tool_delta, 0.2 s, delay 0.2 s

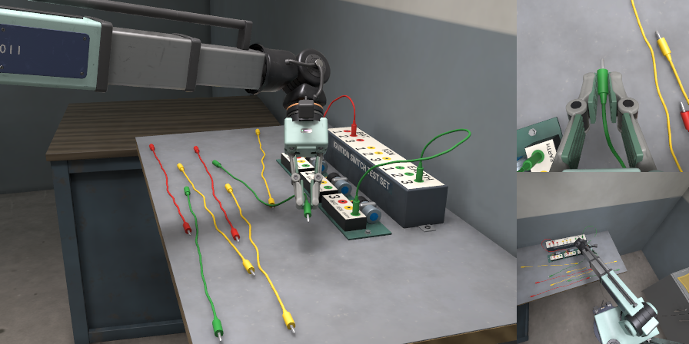R 79 384 892, 0 78 -63, -100 1 2, 10. Base. Camera 478, 0 35 94, 100 0 0

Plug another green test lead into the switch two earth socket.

R482493421475445552490
